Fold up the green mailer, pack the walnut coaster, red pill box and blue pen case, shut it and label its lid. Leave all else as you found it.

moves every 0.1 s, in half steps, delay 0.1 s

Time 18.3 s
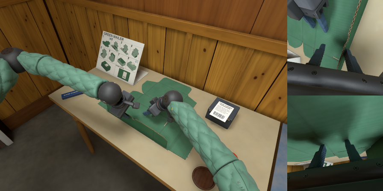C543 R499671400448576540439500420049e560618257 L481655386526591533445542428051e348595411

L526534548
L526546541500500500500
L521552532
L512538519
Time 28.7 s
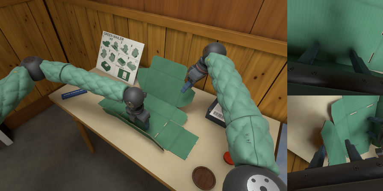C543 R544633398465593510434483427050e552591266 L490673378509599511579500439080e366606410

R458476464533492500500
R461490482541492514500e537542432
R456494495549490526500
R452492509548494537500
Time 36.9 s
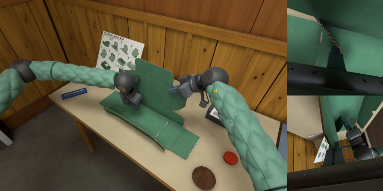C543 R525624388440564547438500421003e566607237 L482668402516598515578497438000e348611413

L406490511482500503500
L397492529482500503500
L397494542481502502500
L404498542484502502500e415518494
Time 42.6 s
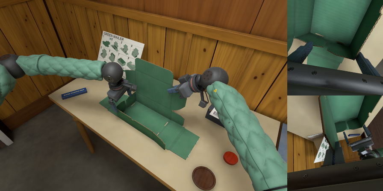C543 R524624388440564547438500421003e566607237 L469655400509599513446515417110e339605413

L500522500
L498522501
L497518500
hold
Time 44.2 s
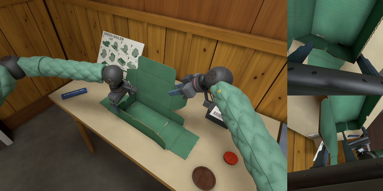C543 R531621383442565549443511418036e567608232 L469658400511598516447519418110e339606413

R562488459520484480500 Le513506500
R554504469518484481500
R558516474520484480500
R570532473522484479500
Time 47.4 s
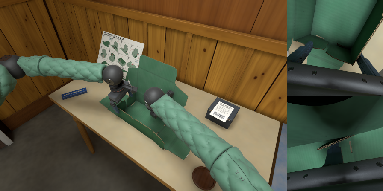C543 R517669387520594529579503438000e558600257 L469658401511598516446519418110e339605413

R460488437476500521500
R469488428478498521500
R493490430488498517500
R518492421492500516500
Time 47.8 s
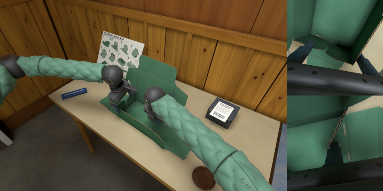C543 R512668374507599516579505438000e561600251 L469658401511598516446519418110e339605413

R532490419494500515500
R524492445494500509500
hold
R497498500498500501500
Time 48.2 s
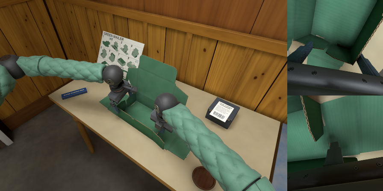C543 R516666362499599513578508438000e564602239 L469658401511598516446519418110e338605413

hold
R505498494e500500500
R531498462498500507500e510508463
R556498431495500514500e518518424
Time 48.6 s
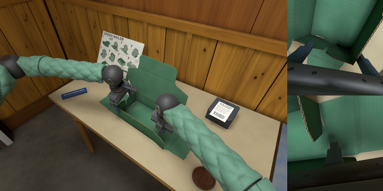C543 R518667361499599512578509438000e565601238 L469658401511598516446519418110e339605413

R555498424495498514500e517524420
R537498432496498511500e512520433
R510498433498500507500e508514441
R489498431498500504500e505508446
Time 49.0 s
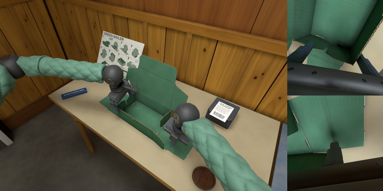C543 R528667343489599509577514438000e569605217 L469658401511598516446519418110e339605413

R474498445e504508459
R464498462500500503500e501506482
R452498479e500500503
R444498495
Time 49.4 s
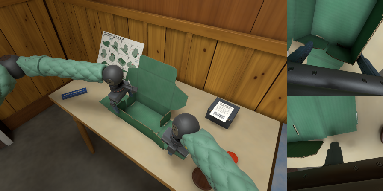C543 R522667334487599509577516438000e569605211 L469658401511598516446519418110e339605413

R446496515498500501500
R461498532500500503500
R486500538
R508502541
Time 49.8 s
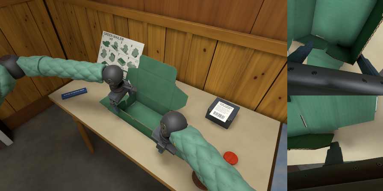C543 R513667339486599509577516438000e569605216 L469658401511598516446519418110e339605413

R526502548498500504500
R533504558496498505500e494506555
R523504568495498506500e490504570
R506502571492500509500e485506586
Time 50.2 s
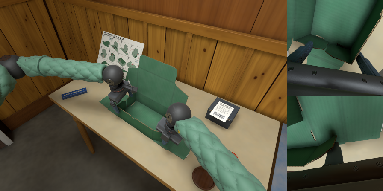C543 R519668350483598506577518439000e568606225 L469658401511598516446519418110e339605413

R482502566486500505500
R464502562484498499500
R447502550484498495500
R435502534484498492500
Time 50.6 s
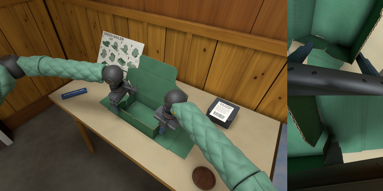C543 R514669364480598496577513438000e564605243 L469658401511598516446519418110e339605413

R428500511489498488500e471484574
R426498495493498488500e477480552
R454496492497500492500
R486492498
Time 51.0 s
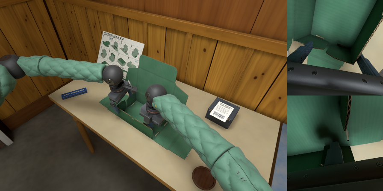C543 R500669366488599488578502438000e558601257 L469658401511598516446519418110e339605413

R520468513504500495500
R539440526510500490500
R544418522515500486500
R542420509513500488500e501466482
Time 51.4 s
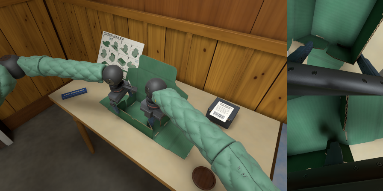C543 R506659370494600494578501438000e558595257 L469658401511598516446519418110e339605413

R540432497510500490500e503470478
R543452488510500493540e507482472
R552472476506500498540
R564486465503500500540
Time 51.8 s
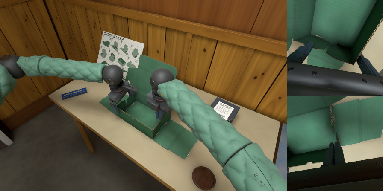C543 R516648368499600501578501438025e560590249 L469658401511598516446519418110e339605413

R576496455502500503525
R583504450502500503500e522522436
R581520452502500503500e520528437
R573536458502500503500e518534447
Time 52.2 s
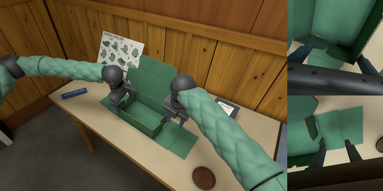C543 R531649359497600502578504438050e563593237 L469658401511598516446519418110e339605413

R576556455502500503500e516538445
R572566456502500503500
R550576467
R524578482
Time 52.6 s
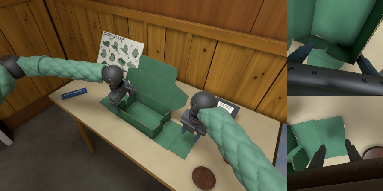C543 R547662350494600504578507438050e567600224 L469658401511598516446519418110e339605413

R505548494
hold
hold
hold
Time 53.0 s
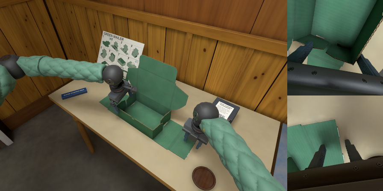C543 R549671348494600504578507438050e568605221 L469658401511598516446519418110e339605413

hold
hold
R497498502
hold
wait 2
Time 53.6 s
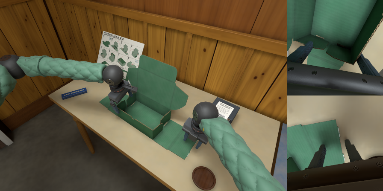C543 R549671349494600504578507438050e568605221 L469658401511598516446519418110e339605413

R492508503500502500500
R485518506
R482514509
R484502509
R488502507
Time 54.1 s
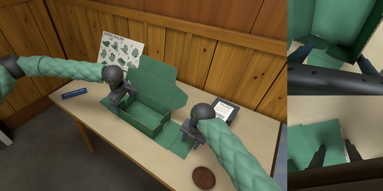C543 R547673350495600504578507437051e568606223 L469658401511598516446519418110e339605413

R491500504
R492490503
R492480503
R489474506e497488512
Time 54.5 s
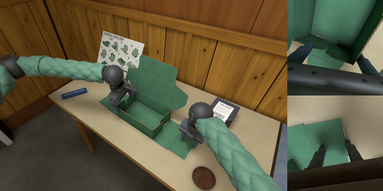C543 R546673350495600503578506437052e568606224 L469658401511598516447519418110e339605413

R488472507e497488512
R487472510
R487472510
R486474511
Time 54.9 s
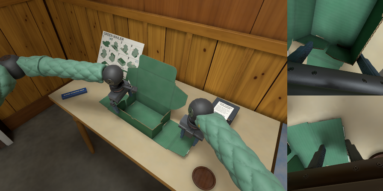C543 R545667351495600503578506437052e567602225 L469658401511598516447519417110e339605413

R484474512
R478472517
R471466522
R466468525
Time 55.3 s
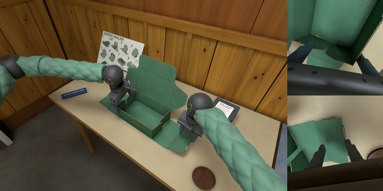C543 R542662353495600503577505437053e566600228 L469658401510598516447519417110e339605413

R463472528
R462480529
R460488530
R460498530e492500539
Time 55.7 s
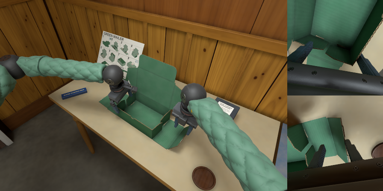C543 R536655358496600503577505437051e565597234 L469658401511598516447519417110e339605413

R462506529503500500500
R476522518490500487500
R492536503480498477464
R513534488485498484500 L498514497
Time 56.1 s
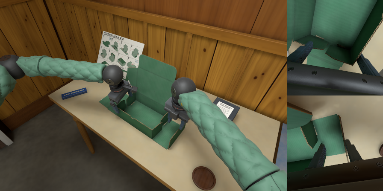C543 R531654363500600500577500437050e563594241 L469658401511598516447519417110e339605413

R530528473495500496460
R526524475501500502460
R512526489502500503469
R500530497
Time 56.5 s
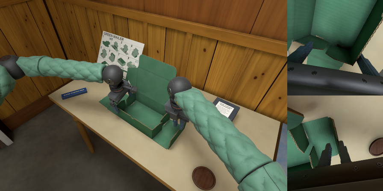C543 R535654360510599493577488437012e562592242 L469658401511598516447519418110e339606413

hold
hold
R502528496
R496498501499500498500
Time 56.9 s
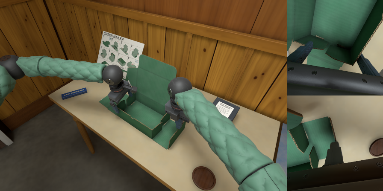C543 R534655360509599493577489437000e562593242 L469658401511598516447519418110e339606413

R489470506495500496500e489482526
R481448514495500494500e482466536
R472440519495500494500
R465446524494500492500
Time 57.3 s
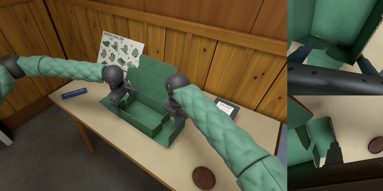C543 R532649362512599490577484438000e559586247 L469658401511598516447519417110e339605413

R460452527494500492500
R455462534495500494500
R455470534495500494530
R471482522
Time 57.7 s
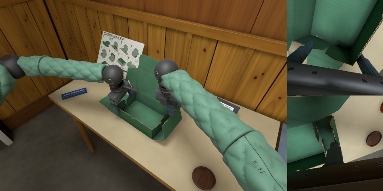C543 R525641368517598486576478438000e555582255 L469658401511598516447519417110e339605413

hold
hold
R500498497
hold
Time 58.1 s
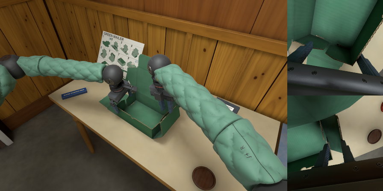C543 R521639370519597484575476439030e553580260 L469658401511598516447519417110e339605413

R504496495504500502530
R531488472512500513500
R565480446521500524500e547532400
R578486431528500534500e554548372
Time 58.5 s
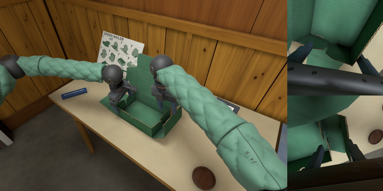C543 R525637367512599490576485437060e558583247 L469658401511598516447519417110e339605413

R576496431534500539500e551566364
R571510434537500542500e544582365
R566520438536500545500e533586368
R556532445536500545500
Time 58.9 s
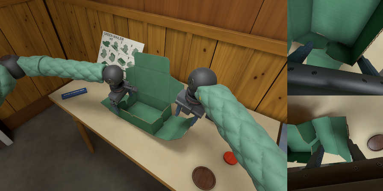C543 R541638353482597515575524438060e568598216 L469658401511598516447519417110e339605413

R544540455537498542500
R529550466534500542500
R516552475530500537500
R504532489518500521500
